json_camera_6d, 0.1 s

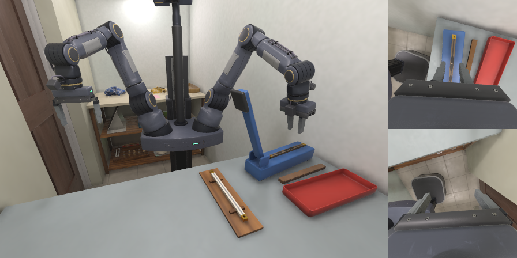R -413 -31 642, 1 91 41, -99 7 -15, 110. L 408 -3 700, 24 83 50, 46 36 -81, 33. Base. Camera 445, -1 -91 -41
{"right": {"position": [-0.413, -0.031, 0.642], "rotation": [0.168, 0.402, -0.900, -0.986, 0.075, -0.151], "gripper": 0.110}, "left": {"position": [0.408, -0.003, 0.700], "rotation": [0.858, -0.420, 0.295, 0.456, 0.358, -0.815], "gripper": 0.033}, "base": [0.000, 0.000, 0.000]}

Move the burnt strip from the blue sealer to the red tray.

{"right": {"position": [-0.413, -0.031, 0.642], "rotation": [0.168, 0.401, -0.901, -0.986, 0.075, -0.150], "gripper": 0.110}, "left": {"position": [0.400, 0.017, 0.706], "rotation": [0.805, -0.555, 0.207, 0.455, 0.355, -0.816], "gripper": 0.033}, "base": [0.000, 0.000, -0.001]}
